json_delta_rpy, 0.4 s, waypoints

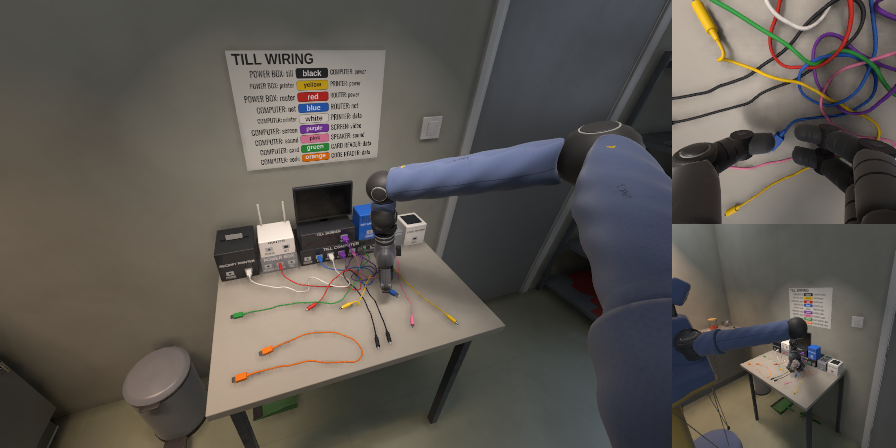R 732 -389 836, -6 -11 -99, 91 -42 -1, 20, tips 0 -22 159, 15 21 160, -15 21 160. Base. Head -17 32. Camera 143 -34 1500, 81 -24 -54, -29 -96 0

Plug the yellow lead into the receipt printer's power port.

{"arm": {"position": {"x": -17.7, "y": -15.0, "z": 33.4}, "rotation": {"roll": -0.7, "pitch": 0.3, "yaw": 33.1}, "grip": 0.10, "thumb": {"thumb_x": 0.0, "thumb_y": 2.3, "thumb_z": -1.1}, "index": {"index_x": 0.0, "index_y": -2.2, "index_z": 0.2}, "middle": {"middle_x": 0.0, "middle_y": -2.7, "middle_z": -1.1}}, "base": {"forward": 0.0, "left": 0.1, "turn_left": 0.0}}
